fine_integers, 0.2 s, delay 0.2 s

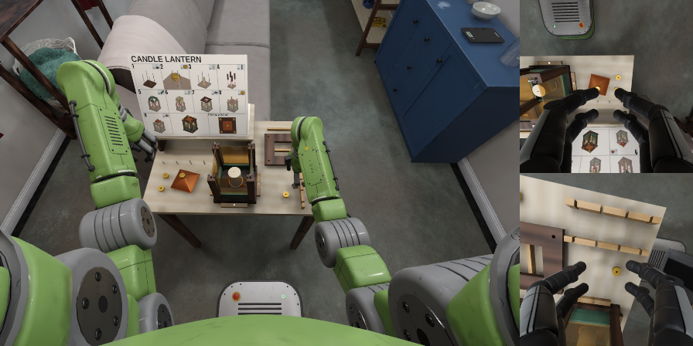R 523 -137 909, 0 -1 -100, -98 -19 1, 56, tips 18 -36 146, 18 36 147, -18 36 146, -18 -36 146. L 493 348 1098, 0 0 -100, 5 100 0, 21, tips 18 19 147, 18 -18 146, -18 -19 147, -18 19 147. Base. Camera 100 0 1659, 50 0 -87, 0 -100 0
52318,-13738,90852,24109,-19916,90,5635,1848,-3622,14624,1842,3613,14659,-1842,3624,14630,-1842,-3622,14638,49271,34804,109776,806,31401,66,2127,1838,1879,14678,1842,-1848,14611,-1842,-1942,14700,-1842,1869,14665,0,0,0

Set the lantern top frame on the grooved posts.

52336,-13841,87819,22106,-22169,200,5651,1849,-3625,14621,1842,3642,14663,-1842,3649,14633,-1842,-3649,14641,49278,34799,109765,807,31410,83,2134,1838,1911,14603,1842,-1840,14616,-1842,-1933,14705,-1842,1888,14718,4,5,-1
